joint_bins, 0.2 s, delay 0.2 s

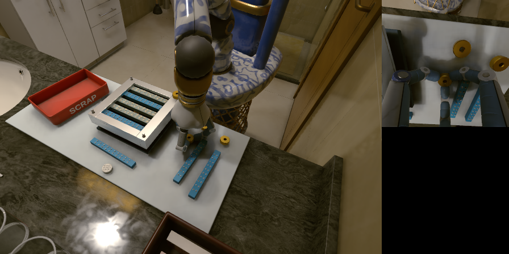R joints 5 28 41 106 -22 54 -32, 450 202 13, 1 0 -100, 21 98 1, 21, tips 0 -19 131, 16 8 132, -17 9 132. Torso joints 400. Camera 722 414 481, -51 -39 -77, -65 76 4

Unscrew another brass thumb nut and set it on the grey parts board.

128 128 128 128 128 128 128 40 128 126 129 130 129 129 126 129 129 128
